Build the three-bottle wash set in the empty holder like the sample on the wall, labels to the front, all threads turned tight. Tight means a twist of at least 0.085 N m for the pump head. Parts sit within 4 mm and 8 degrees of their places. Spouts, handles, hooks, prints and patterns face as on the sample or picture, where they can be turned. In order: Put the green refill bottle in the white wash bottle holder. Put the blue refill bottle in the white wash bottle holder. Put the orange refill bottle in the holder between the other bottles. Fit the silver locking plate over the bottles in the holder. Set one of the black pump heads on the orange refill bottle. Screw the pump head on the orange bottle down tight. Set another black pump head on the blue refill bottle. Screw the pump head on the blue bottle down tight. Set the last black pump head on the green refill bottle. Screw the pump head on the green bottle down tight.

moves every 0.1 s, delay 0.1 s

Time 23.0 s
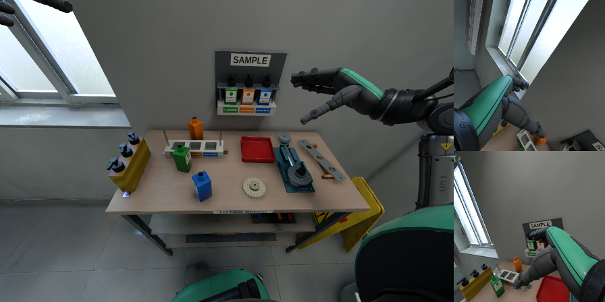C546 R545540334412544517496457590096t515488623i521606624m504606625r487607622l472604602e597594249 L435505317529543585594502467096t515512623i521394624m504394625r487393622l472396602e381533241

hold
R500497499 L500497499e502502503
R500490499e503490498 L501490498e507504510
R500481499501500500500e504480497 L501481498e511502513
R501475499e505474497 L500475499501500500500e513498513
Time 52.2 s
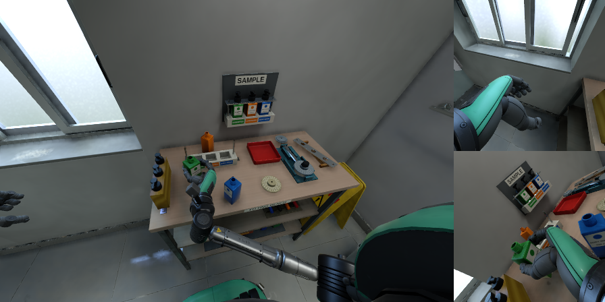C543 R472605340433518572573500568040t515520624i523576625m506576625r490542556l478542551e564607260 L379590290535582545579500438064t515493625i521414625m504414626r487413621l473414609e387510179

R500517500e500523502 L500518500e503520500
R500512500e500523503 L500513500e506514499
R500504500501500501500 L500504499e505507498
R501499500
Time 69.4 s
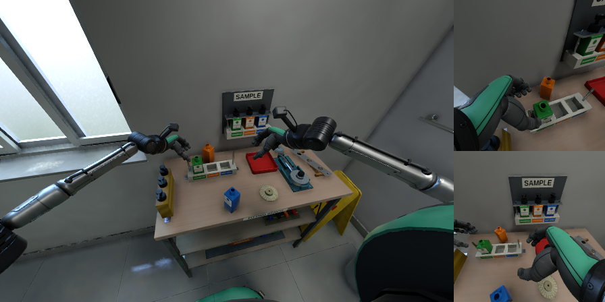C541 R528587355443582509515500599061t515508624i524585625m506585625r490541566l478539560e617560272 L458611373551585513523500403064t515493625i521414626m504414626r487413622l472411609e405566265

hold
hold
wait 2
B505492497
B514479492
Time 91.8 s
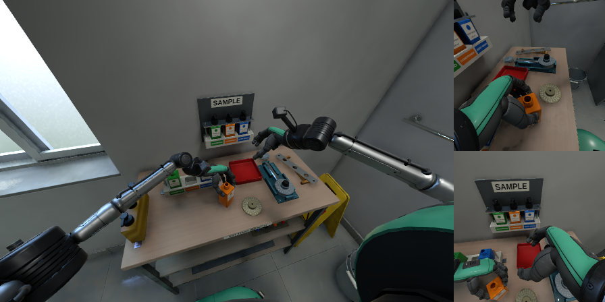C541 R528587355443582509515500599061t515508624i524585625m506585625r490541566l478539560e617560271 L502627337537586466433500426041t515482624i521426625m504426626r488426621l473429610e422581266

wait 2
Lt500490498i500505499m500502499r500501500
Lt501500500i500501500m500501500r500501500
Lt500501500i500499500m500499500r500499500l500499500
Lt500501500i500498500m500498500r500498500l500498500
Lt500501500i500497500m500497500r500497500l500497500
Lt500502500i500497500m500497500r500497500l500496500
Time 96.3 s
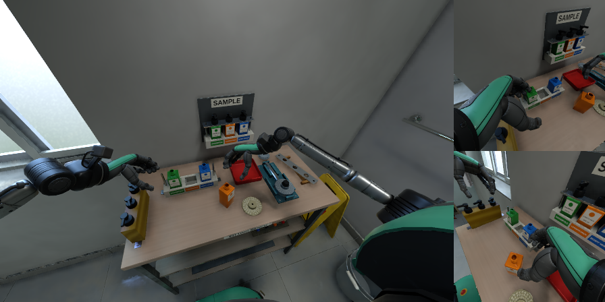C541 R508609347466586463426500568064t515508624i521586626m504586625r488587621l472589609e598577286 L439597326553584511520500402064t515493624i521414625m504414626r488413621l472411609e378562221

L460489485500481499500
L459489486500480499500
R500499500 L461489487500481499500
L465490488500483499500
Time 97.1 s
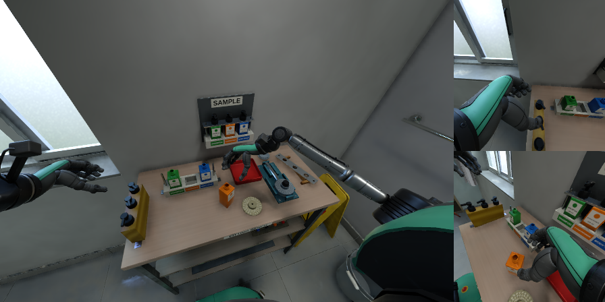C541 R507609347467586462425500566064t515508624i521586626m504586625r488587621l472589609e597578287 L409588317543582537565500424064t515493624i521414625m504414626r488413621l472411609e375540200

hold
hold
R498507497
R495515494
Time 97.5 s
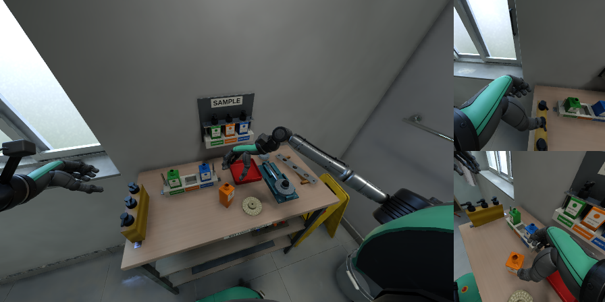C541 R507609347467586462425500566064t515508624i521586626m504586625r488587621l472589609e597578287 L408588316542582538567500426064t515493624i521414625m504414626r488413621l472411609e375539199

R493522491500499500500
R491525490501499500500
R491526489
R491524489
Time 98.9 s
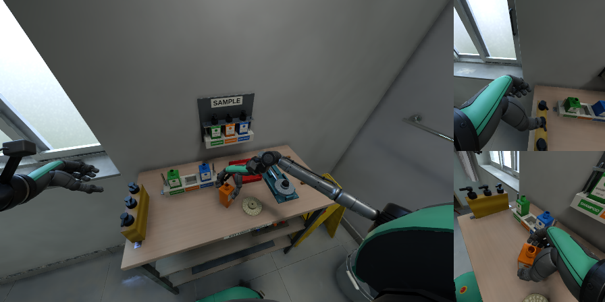C541 R501628339467587463424499565061t515508624i521585626m504585625r488585621l472588610e595584282 L408588316542582538567500425064t515493624i521414625m504414626r488413621l472411609e375539200

Rt500511500i500489500m499490500r500490500l500490500
Rt500503500i500498500m500499500r500495500
Rt501509498i500497499m500498499r500497500l500496500
Rt501519496i500493498m500496498
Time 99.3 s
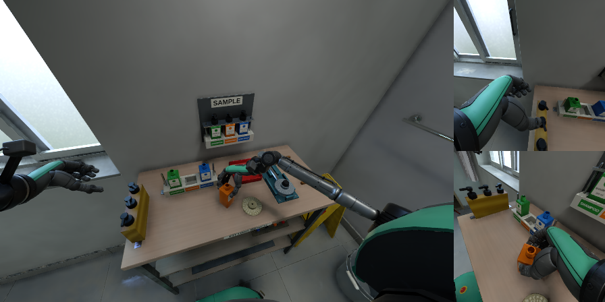C541 R501628339467587463424499565044t515517625i521576626m504576626r488575622l472577610e595584282 L408588316542582538567500425064t515493624i521414625m504414626r488413621l472411609e375539200

R500500500t501521495i500489498m500494498r500497499
Rr500496499
Rt500521495i499487498m500492499l500497500
hold
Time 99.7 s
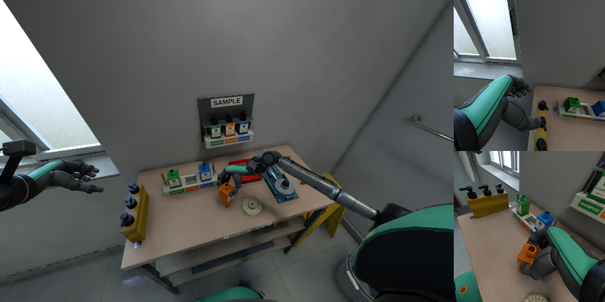C541 R501628339467587463424499565040t516520624i521576625m504575625r487574621l472573610e595584282 L408588316542582538567500425064t515493624i521414625m504414626r488413621l472411609e375539200

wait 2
R500492500
R500482500
R500470500
R499462501
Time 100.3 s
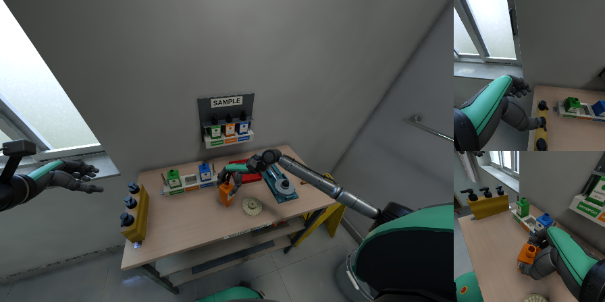C541 R501624339467587463424499565040t516520624i520575625m504575625r487574621l472572610e595583283 L408588316542582538567500425064t515493624i521414625m504414626r488413621l472411609e375539200

R493456503500502500500
R485455508500506500500
R473462513500511500500
R464471518499515500500
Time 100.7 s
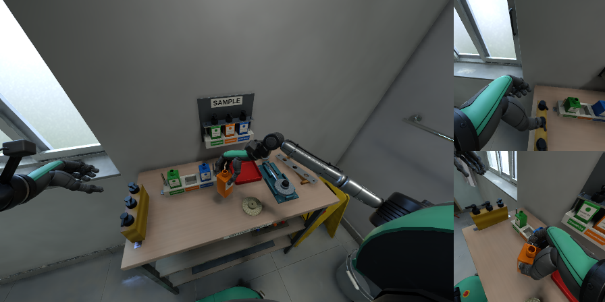C541 R498607341466587464427499568040t516520624i520575625m504575625r487574621l472572610e595580287 L408588316542582538567500425064t515493624i521414625m504414626r488413621l472411609e375539200

R458478521500517500500
R456482522500518500500
R455484522500518501500t499522495i500488498
R455486522501518501500
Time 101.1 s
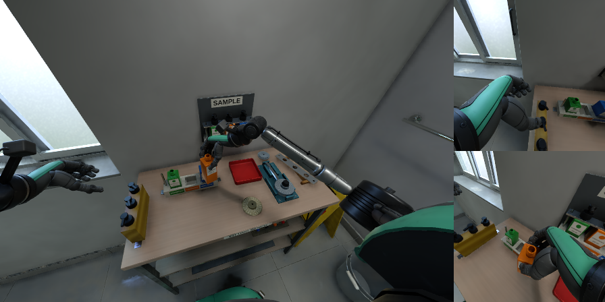C541 R481597349459587472444500583040t516520624i520575625m504575625r487574621l472572610e582581296 L408588316542582538567500426064t515493624i521414625m504414626r488413621l472411609e375539199

R455492521501518500500
R458502519500517500500
R473519513500511500500e475504503
R489535506501505500500e493508495
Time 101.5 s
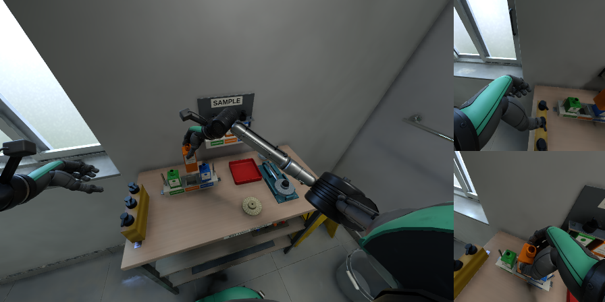C541 R462594358453586483467501594040t515519624i521575625m504575625r487574621l472572610e563582302 L408588316542582538567500426064t515493624i521414625m504414626r488413621l472411609e375539200

R499539501
R501535499
R501528499
R500522499
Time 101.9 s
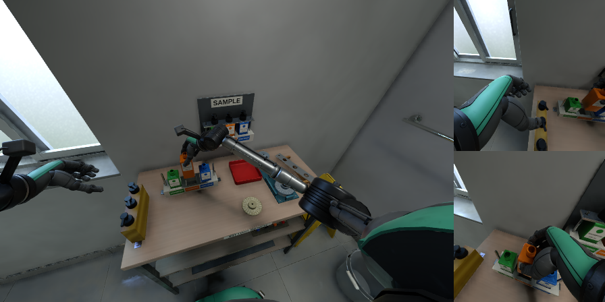C541 R459608360452587486471500596040t515519624i521575625m504575625r487574621l472572610e561585300 L408588316542582538567500425064t515493624i521414625m504414626r488413621l472411609e375539199

R500513500
hold
hold
hold
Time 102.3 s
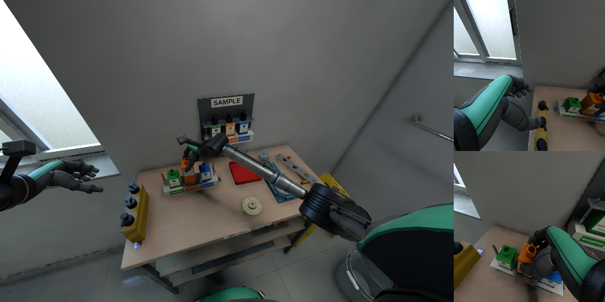C541 R459614360452587486471500596040t515519624i521575625m504575625r487574621l472572610e561587298 L408588316542582538567500425064t515493624i521414625m504414626r488413621l472411609e375539199

hold
R500502500501499500500
R501505500502498499500
R501508500
R500509500501499500500
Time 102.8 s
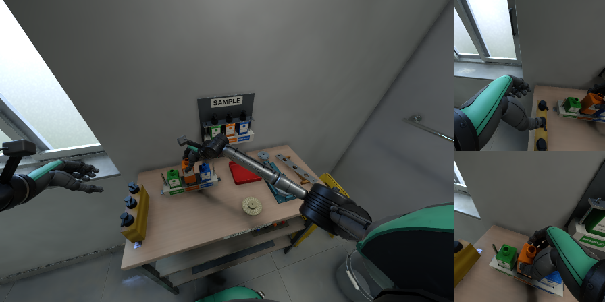C541 R459616360453587486470499595040t515519624i521575625m504575625r487574621l472572610e562587298 L408588316542582538567500425064t515493624i521414625m504414626r488413621l472411609e375539200

R500510500t499521495
R500510500
R500512500
R500514500
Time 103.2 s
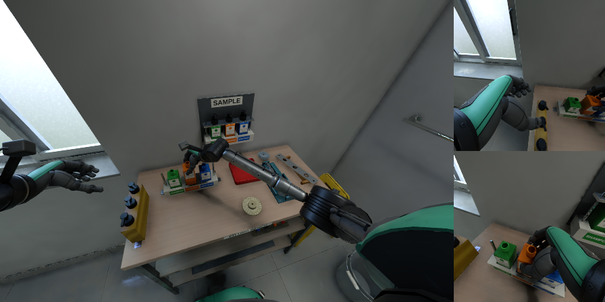C541 R459620360453587486469498595040t515519624i521575625m504575625r487574621l472572610e561588297 L408588316542582538567500425064t515493624i521414625m504414626r488413621l472411609e375539200

R501515500
R501513499
R500508499
hold
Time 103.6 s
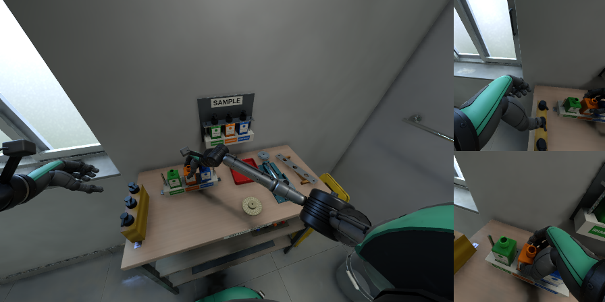C541 R459626360453587486469498595040t515519624i521575625m504575625r487574621l472572610e561590295 L408588316542582538567500425064t515493624i521414625m504414626r488413621l472411609e375539200

hold
Rt499516497i500491499m501494499r501497500
Rt500505500i500497500m500498500r500499500
Rt500499500i500501500m500501500r500501500l500501500
Rt500499500l500502500
Rt500499500i500502500m500502500r500502500l500503500
Rt500498500i500502500m500503500r500503500l500503500
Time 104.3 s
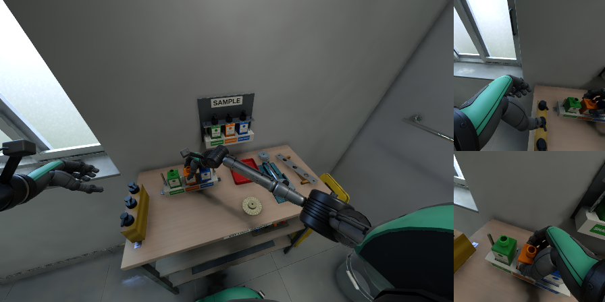C541 R459626360453587487469498595044t515517624i521577625m504576626r487576622l472574610e561590295 L408588316542582538567500425064t515493624i521414625m504414626r488413621l472411609e375539200

Rt500494500i500506500m500506500r500506500l500507500
R500500500t500490500i500509500m500509500r500510500l500513500
Rt500492500i500507500
hold
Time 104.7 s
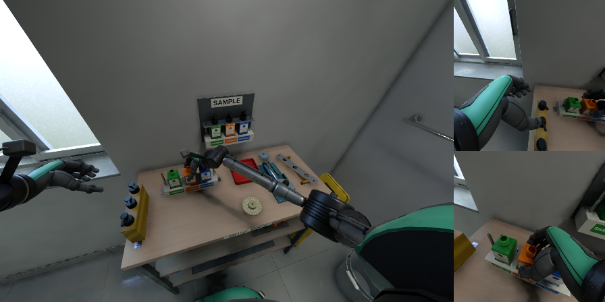C541 R459627360453587487469498595059t515510625i521584626m504584626r487584622l472585610e561590295 L408588316542582538567500425064t515493624i521414625m504414626r488413621l472411609e375539200

Rl501502499
hold
Rl500501500
hold
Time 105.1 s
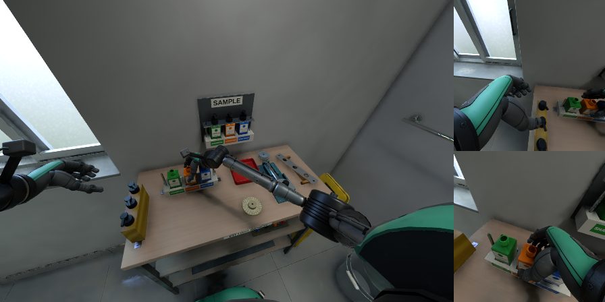C541 R459627360453587487469498595064t515507624i521586626m504586626r487587622l473589609e561590295 L408588316542582538567500425064t515493624i521414625m504414626r488413621l472411609e375539200

hold
R503494501
R507488502
R511481503
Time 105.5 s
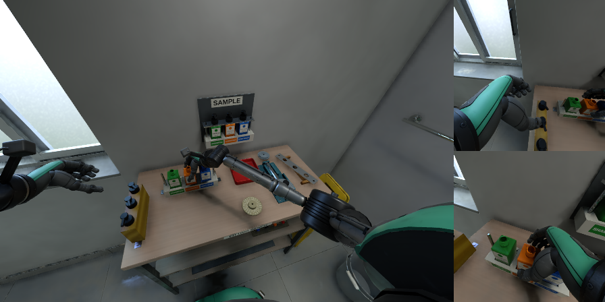C541 R460625360453587487469498595064t515507624i521586626m504586626r487587622l472589609e561590295 L408588316542582538567500425064t515493624i521414625m504414626r488413621l472411609e375539200

R513477503
R513475504
R513476504
R511479503
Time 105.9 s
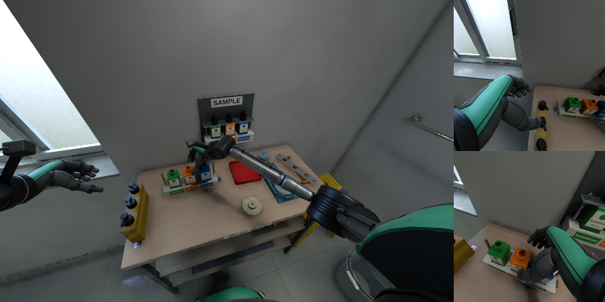C541 R465616362453587487469498595064t515507624i521586626m504586626r487587622l472589609e565587297 L408588316542582538567500425064t515493624i521414625m504414626r488413621l472411609e375539200

R508484502
R504491501
hold
hold
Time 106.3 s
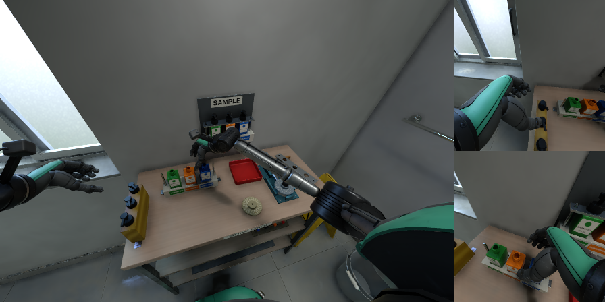C541 R468610362453587487469498595064t515507624i521586626m504586626r487587622l472589609e568585298 L408588316542582538567500425064t515493624i521414625m504414626r488413621l472411609e375539200

R500500500
Rl500501500
Rt500498500i501503500m500501500r500499500
Rt500492501i501510501m501506501r500484496l501495501
Rt500486500i502514500m502513500r502461478l505467496
Rt500484498i502513499m502517499r502459459l507450474
Ri502510498m502514499r502472455l505461455
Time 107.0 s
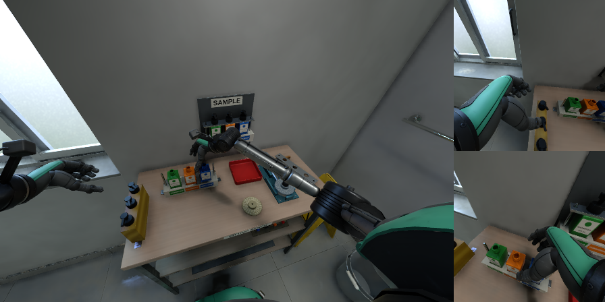C541 R468610362453587487469498595081t515499625i522596626m505593626r488567615l474577612e568585298 L408588316542582538567500425064t515493624i521414625m504414626r488413621l472411609e375539200

Rr501491471l501485458
Rl500501476
Rl500501493
Rr500500498l501500498
